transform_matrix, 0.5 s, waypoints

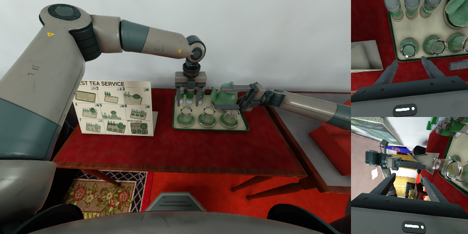R 544 -209 229, 0 100 0, 0 0 -100, 96. L 575 -66 169, 0 0 -100, 0 -100 0, 83. Base. Head 0 50. Camera 133 -3 591, 64 0 -77, 0 -100 0
right matrix: 1.000 -0.001 -0.003 0.544 0.003 0.001 1.000 -0.209 -0.001 -1.000 0.001 0.229; gripper: 0.096
left matrix: 1.000 0.004 0.002 0.575 0.004 -1.000 -0.002 -0.066 0.002 0.002 -1.000 0.169; gripper: 0.083
base: 0.000 0.000 0.000
head: -0.001 0.872

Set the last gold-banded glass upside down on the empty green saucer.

right matrix: 1.000 -0.001 -0.003 0.545 0.003 0.000 1.000 -0.209 -0.001 -1.000 0.000 0.229
left matrix: 1.000 0.004 -0.002 0.537 0.004 -1.000 0.000 -0.066 -0.002 0.000 -1.000 0.216
